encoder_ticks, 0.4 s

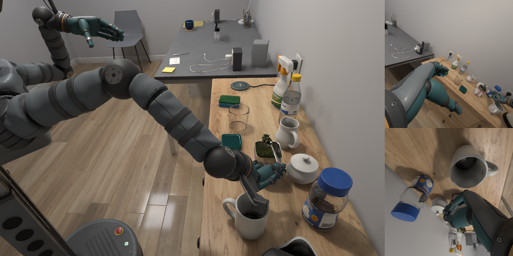R joints 112 28 129 69 105 55 -94, 533 -569 142, 97 -20 -11, -7 17 -98, 0, tips 16 40 124, 24 51 126, 7 52 125, -10 43 56, -22 42 51. L joints 60 35 -8 133 69 -94 93, 401 62 382, 16 -86 -49, -99 -15 -6, 96, tips 15 12 123, 21 -106 124, 4 -106 125, -13 -107 122, -28 -104 102. Torso joints 683. Camera 137 -755 590, 47 64 -61, 77 -63 -7
3325,2361,3518,2830,3241,2676,980,0,16,40,124,24,51,126,7,52,125,-10,43,56,-22,42,51,2732,2450,1954,3566,2830,978,3110,96,15,12,123,21,-106,124,4,-106,125,-13,-107,122,-28,-104,102,683

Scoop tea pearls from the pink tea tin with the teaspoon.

3415,2286,3485,3064,3387,2605,856,0,18,53,119,22,44,123,6,46,122,-11,42,56,-21,42,51,2732,2450,1954,3566,2830,978,3110,96,15,12,123,21,-106,124,4,-106,125,-13,-107,122,-28,-104,102,683
